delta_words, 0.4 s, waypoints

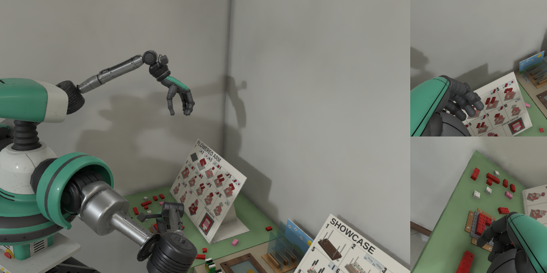R -138 838 1012, -2 100 2, -32 -3 95, 34, tips 15 13 124, 15 81 126, 6 44 75, -10 41 66, -21 39 59. L -79 379 1146, 5 94 -35, -91 -10 -40, 45, tips 15 -17 124, 21 -77 125, 4 -77 125, -13 -77 122, -28 -80 109. Base. Camera 878, 1 38 92, 100 -3 0

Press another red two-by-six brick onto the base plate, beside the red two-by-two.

R left 1 down 7 near 1 tipaway 0 open 1t500500500i500500500m500500500r500500499l501500499 L right 0 open 1t500500500i500500500m500500500l500500500 B500500500
